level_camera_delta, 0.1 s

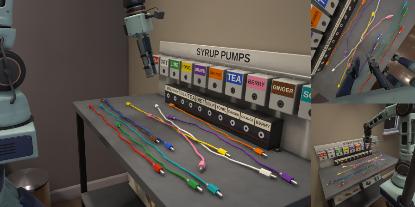R -14 135 912, 25 97 0, -27 7 -96, 27. Base. Camera 1221, 1 27 96, 100 -2 0

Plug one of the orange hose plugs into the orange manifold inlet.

R546519478500515494500 B500500500
